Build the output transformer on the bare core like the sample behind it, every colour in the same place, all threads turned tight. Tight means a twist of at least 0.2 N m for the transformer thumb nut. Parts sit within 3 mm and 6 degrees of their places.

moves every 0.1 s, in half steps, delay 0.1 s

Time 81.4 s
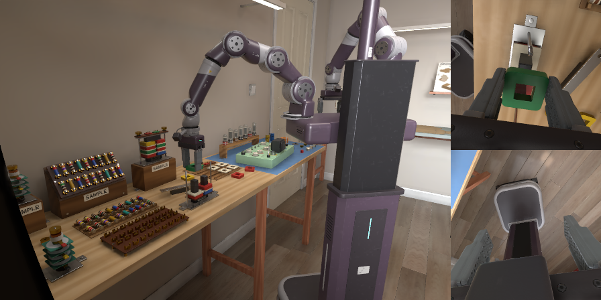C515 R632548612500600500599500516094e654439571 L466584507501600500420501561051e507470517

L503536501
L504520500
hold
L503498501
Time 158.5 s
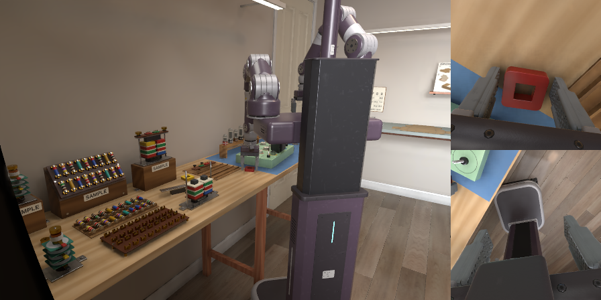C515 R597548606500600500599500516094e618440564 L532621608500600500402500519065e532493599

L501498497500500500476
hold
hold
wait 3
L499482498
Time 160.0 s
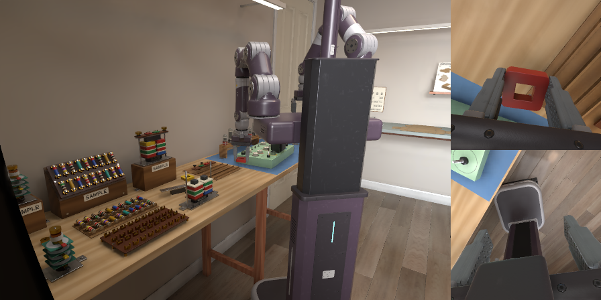C515 R597548606500600500599500516094e619440564 L518603596500600501403500526051e520476586

L431464429500510500500e436466447
L433464428500512500500e438466444
Re500500500 L435464427500512500500e437464449
L434462430500510500500e440466443
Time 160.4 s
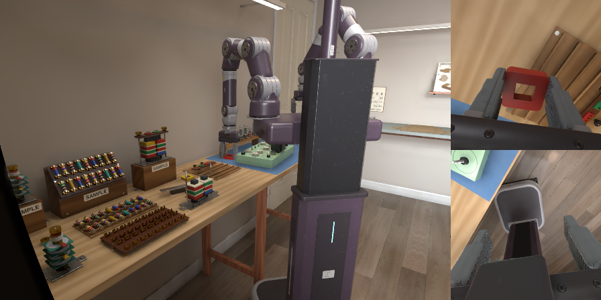C515 R597548606500600500599500516094e619440564 L503596583500600500406500533051e507468573

L433464433500510500500e459470427
L434462430500512500500e475468414
L440458425500512500500e485468411
L454456416500512500500e492468417
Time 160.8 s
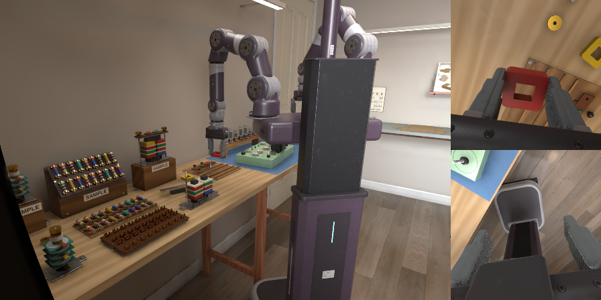C515 R597548606500600500599500516094e619440564 L487587566500600500409500542051e497461558

L472460407498512501500
L481468404498510501500
L486474404498510501500
L489482407498512501500
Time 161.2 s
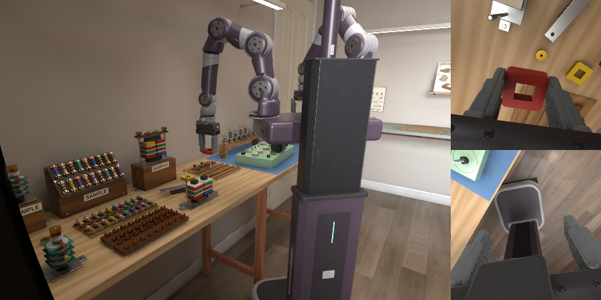C515 R597548606500600500599500516094e619440564 L479579547500600501413499550051e496454540

L490490409498512501500
L490498413497510499500
L491506419497508499500
L494524438498506501500
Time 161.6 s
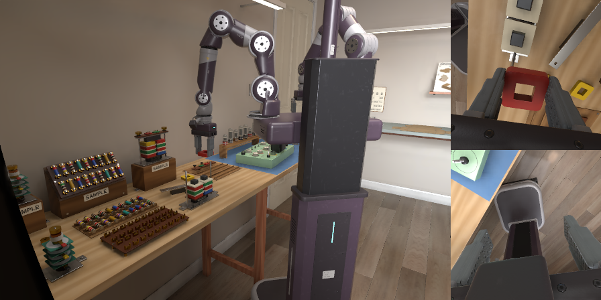C515 R597548606500600500599500516094e619440564 L476577527500600501418499557051e496452527

L496542460498504501500
L497554481
L500558496
Re500498500 L502546499e478544495
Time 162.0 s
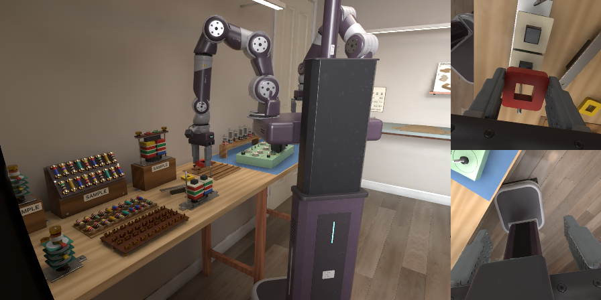C515 R597548606500600500599500516094e619440564 L475585518500600500420500560051e489459520

Re500496500 L502530499e492532497
L504514500
hold
hold
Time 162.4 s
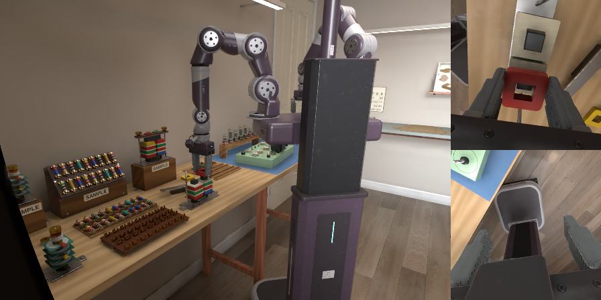C515 R597548606500600500599500516094e619440564 L475593518500600500420500560051e486466519

hold
hold
hold
L501504502
L499512503500502500500
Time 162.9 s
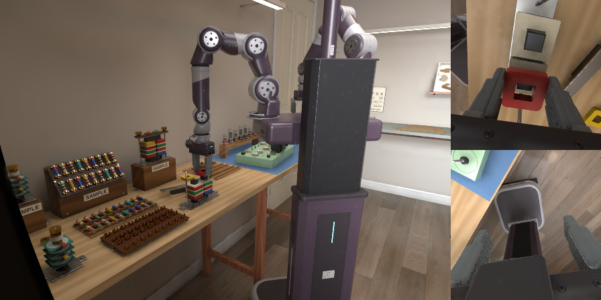C515 R597548606500600500599500516094e618440564 L475593518500600500420500560051e486466519

L499516503
Re500498500 L501516502e501520502
Re500496500 L503516501e505520502
Re500496500 L502516499e503520501
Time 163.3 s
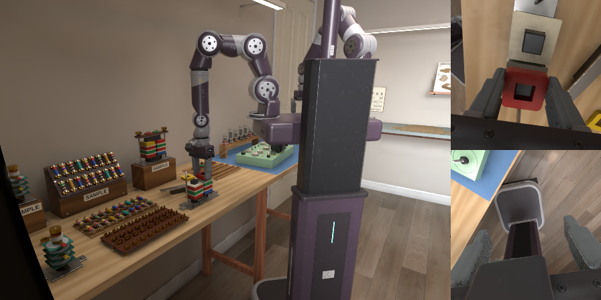C515 R597548606500600500599500516094e618440564 L475597518500600500420500560051e485470519

L502510499
hold
hold
hold
Re500498500 L500500500500500500513e510502502
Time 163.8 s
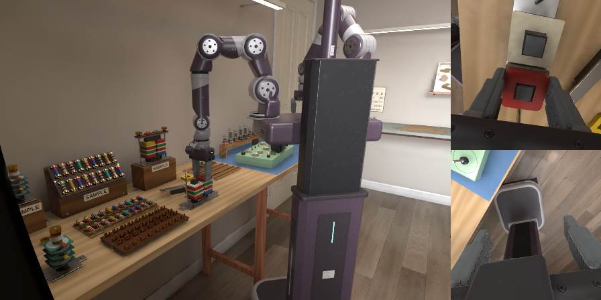C515 R597548606500600500599500516094e618439565 L475599518500600500420500560051e485472519

hold
hold
L503498501
L503490501
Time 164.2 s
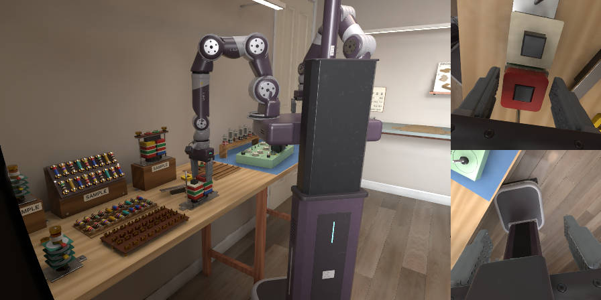C515 R597548606500600500599500516094e618439565 L474599518500600500420500560064e486473519

L503476501
L503456501
L502436499
L500430504
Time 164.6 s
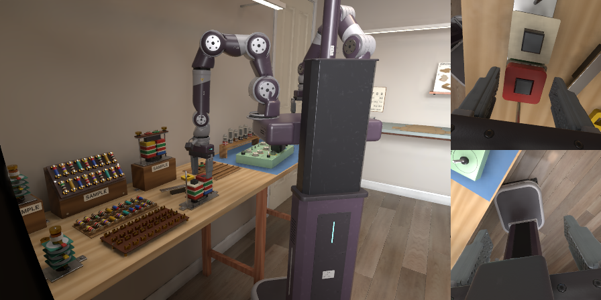C515 R597548606500600500599500516094e618439565 L475594518500600500420500560064e489468520

L495434518500502500500
L486452538501504497500
L473478563501508497500
L463494579500510500500
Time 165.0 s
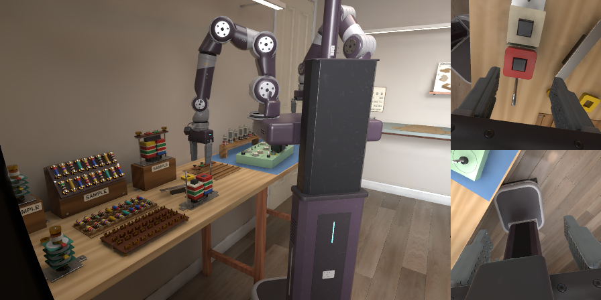C515 R597548606500600500599500516094e618439565 L473581523500600500421500561064e496457524

L461496588500510500500
L461492593502510499500
L461490593503510501500
L460488591503510501500
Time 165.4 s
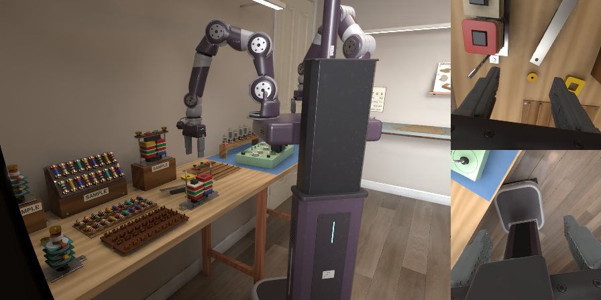C515 R597548606500600500599500516094e618439565 L466580539500600499425501566064e493458536

L461488593503510501500
L461492593503510501500
L462498590503510501500
L466510580503510501500
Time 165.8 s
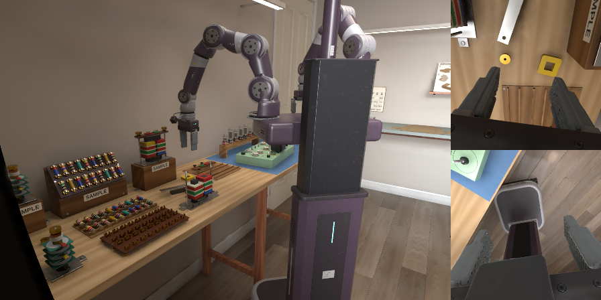C515 R597548606500600500599500516094e618439565 L456577561500600499431501573064e491461546

L474530560
L486540538502502499500
L493532521
L497520508
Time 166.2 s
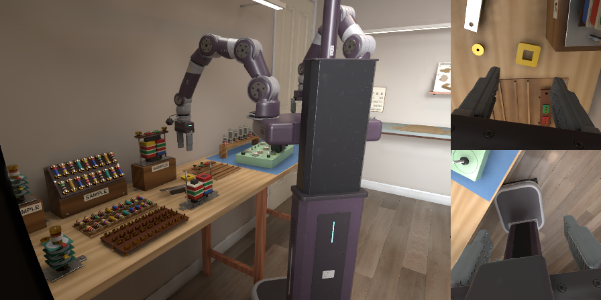C515 R597548606500600500599500516094e618439565 L450583575501600499435501576064e486469555

hold
hold
hold
hold
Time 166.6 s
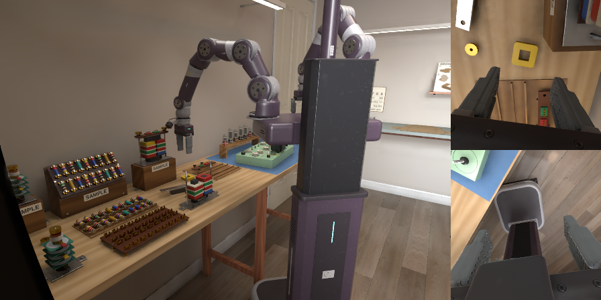C515 R597548606500600500599500516094e618439565 L450586576501600500435501576064e485471556

L503498496501500502500
hold
L504500496501502502500
L503504496
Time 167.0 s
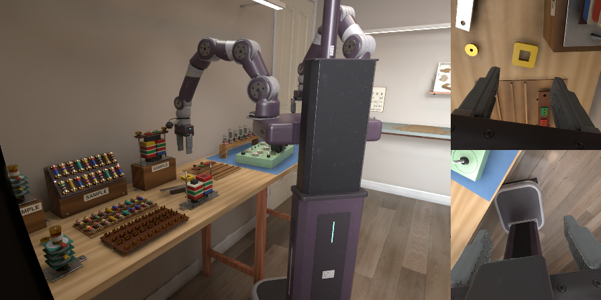C515 R597548606500600500599500516094e618439565 L450586576500600500435500576064e485471556

L501508497
L502510499
L504508498
L504508498
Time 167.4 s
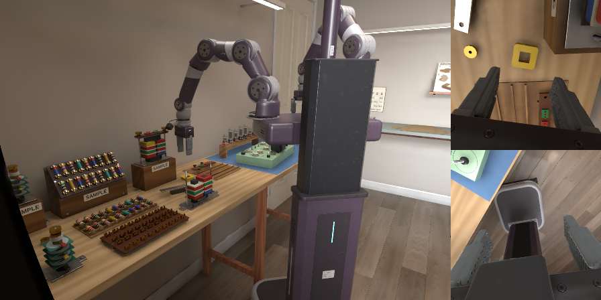C515 R597548606500600500599500516094e618439565 L450588575500600501435499576064e484472556

L504508498
L502508499
L502508499
L502508499
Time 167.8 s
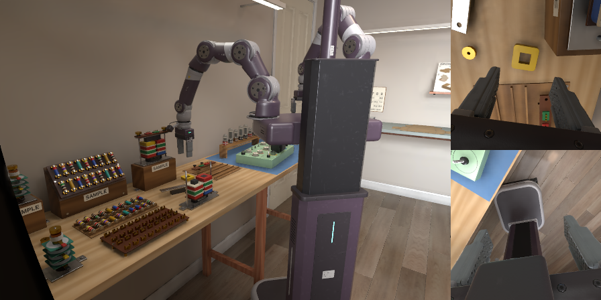C515 R597548606500600500599500516094e618439565 L450590575500600501435499576064e483474556

L504510498
L504510498
L502508499
L502506499
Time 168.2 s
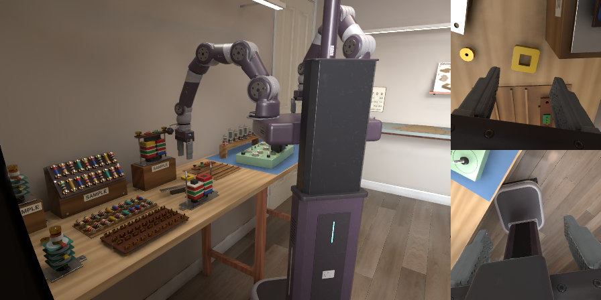C515 R597548606500600500599500516094e618439565 L450593575500600500435500576064e482476557

L501508497
L501508497
L502508499
L502508499
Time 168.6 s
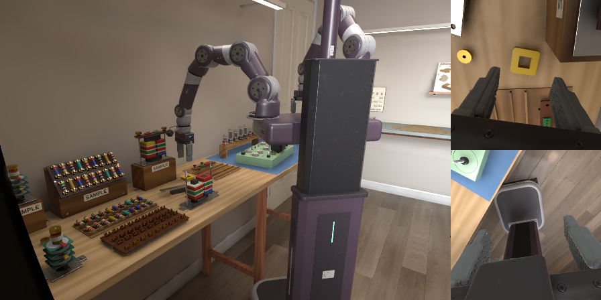C515 R597548606500600500599500516094e618439565 L450595575500600500435500576064e482478557

L504508498
L504508498
L502508499
L502508499
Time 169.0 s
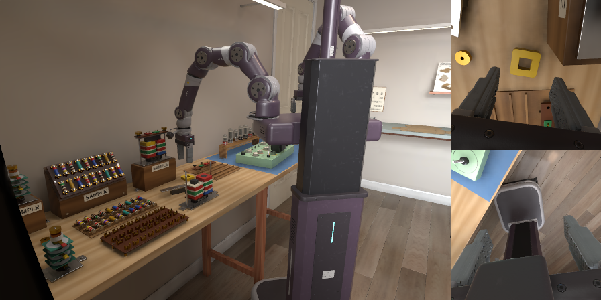C515 R597548606500600500599500516094e618439565 L450598575500600500435500576064e481479557

L502508499
L502508499
L502510499
L502510499
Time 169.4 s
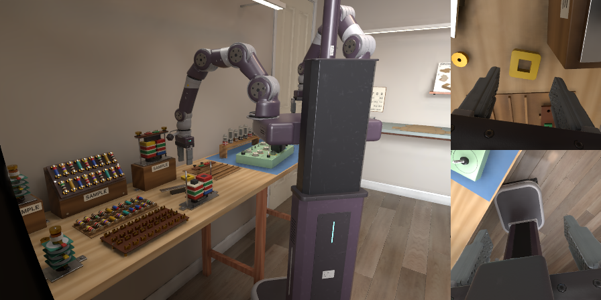C515 R597548606500600500599500516094e618439565 L450600575500600500435500576064e480481558

L502508499
L502508499
L503508496
L503508496
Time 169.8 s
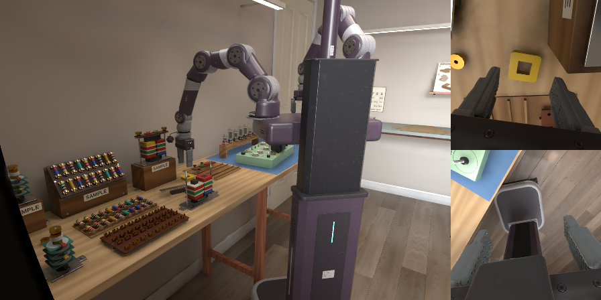C515 R597548606500600500599500516094e618439565 L450603576500600500435499576064e479484558

L502508499
L502508499
L502508499
L502508499
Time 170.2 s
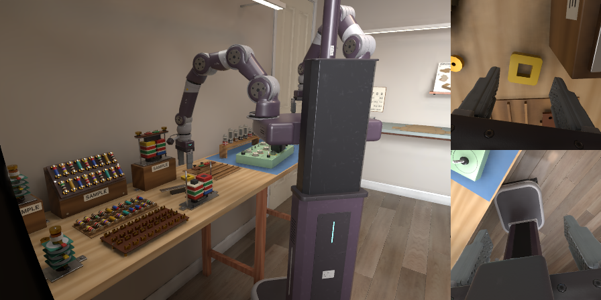C515 R597548606500600500599500516094e618439565 L450605575500600500435500576064e479485559

L502508499
L502508499
L502508499
L502510499
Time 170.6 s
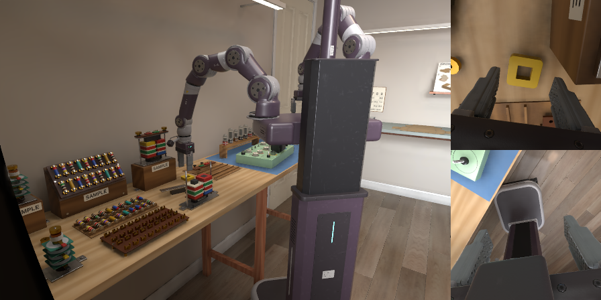C515 R597548606500600500599500516094e618439565 L450607576500600501435499576064e478488559

L501510497
L501508497
L502508499
L504508498
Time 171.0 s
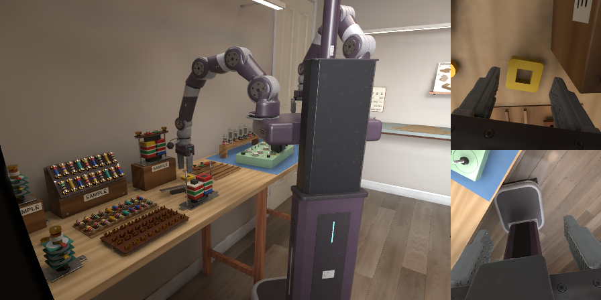C515 R597548606500600500599500516094e618439565 L450610575500600500435499576064e478490559

L502508499
L502508499
L502508499
L502508499
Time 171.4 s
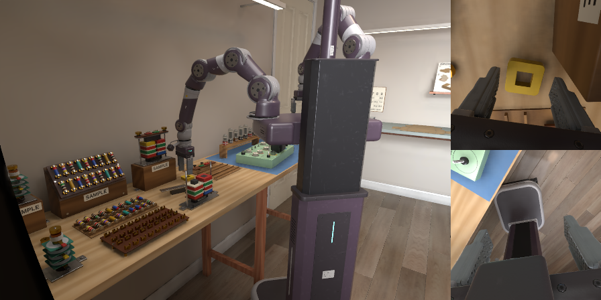C515 R597548606500600500599500516094e618439565 L450612576500600500435500576064e477492560

L502508499
L502508499
L501508497
L501508497
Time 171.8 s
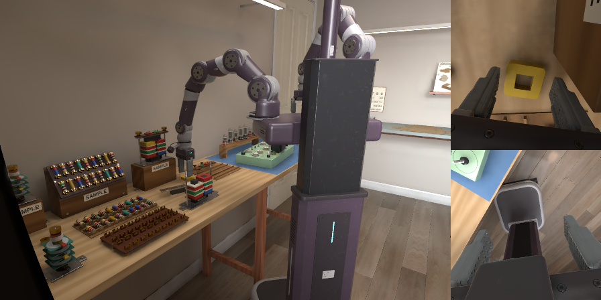C515 R597548606500600500599500516094e618439565 L450615576500600501435499576064e477494560

L502508499
L502508499
L502510499
L504510498
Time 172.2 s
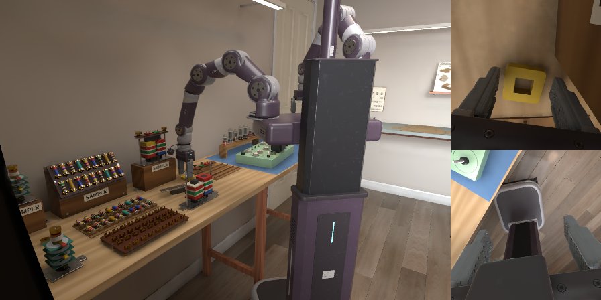C515 R597548606500600500599500516094e618439565 L450617576500600501435499576064e476496560

L502508499
L502508499
L502506499
hold
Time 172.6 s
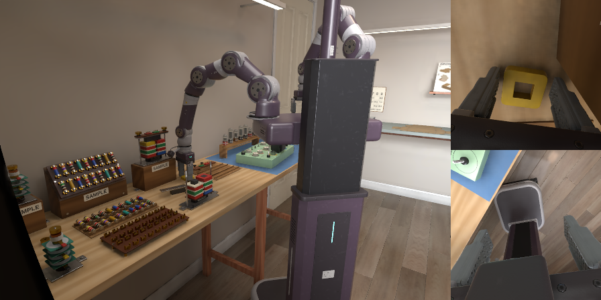C515 R597548606500600500599500516094e618439565 L450620576500600500435500576064e476498560

hold
L501496497500500500477
hold
L502498499
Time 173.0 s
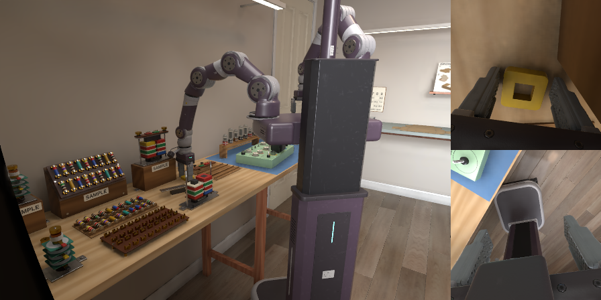C515 R597548606500600500599500516094e618439565 L450620575500600500435500576059e476499560

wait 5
L504498498
hold
hold
hold
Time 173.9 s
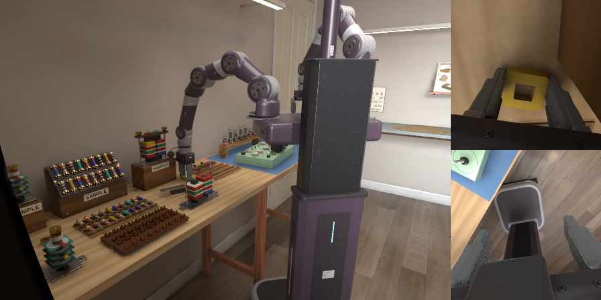C515 R597548606500600500599500516094e618439565 L450620575500600500435500576051e476499561

L504482498
L504460498
L502434499
L502412499
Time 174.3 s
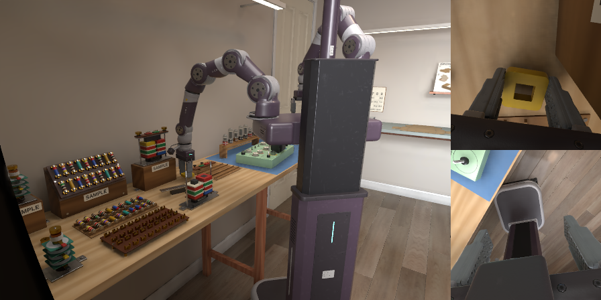C515 R597548606500600500599500516094e618439565 L450615575500600501435499576051e476495560

L504398498
L504390498
L503388496
L504392491499498498500
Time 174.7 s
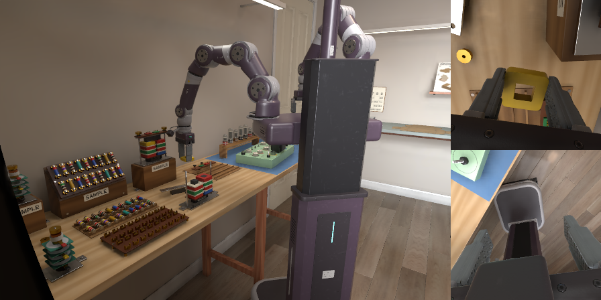C515 R597548606500600500599500516094e618439565 L450592575499600501435499576051e482477557

L511408468499496498500
Re500498500 L515426441499494498500e537446453
L521456416499492498500
L528480399497492499500
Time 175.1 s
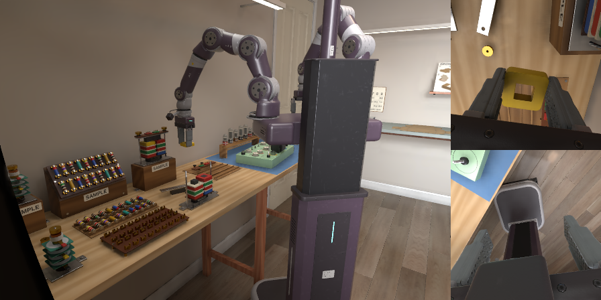C515 R597548606500600500599500516094e618439565 L452574567500600501433499574051e490462549

L529494392498490501500
L529498392498490501500
L529498392497490499500
L529498392497490499500
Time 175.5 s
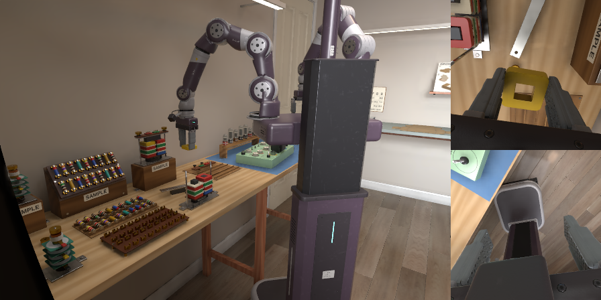C515 R597548606500600500599500516094e618439565 L458573544499600501428499569051e494457537

L528498395497490499500
L527498402497492499500
L524498414497492499500
L522500427498492501500
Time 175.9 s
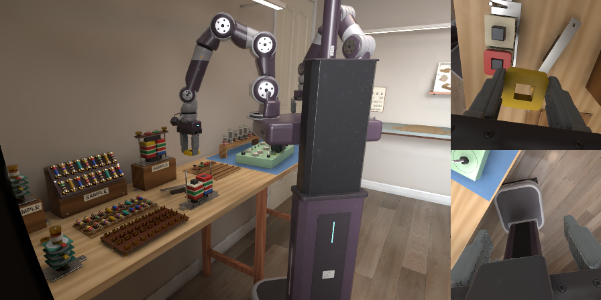C515 R597548606500600500599500516094e618439565 L463573522500600501423499564051e497455525

L519506435500494500500
L515514441499496498500
L509532460497496499500
L504552480
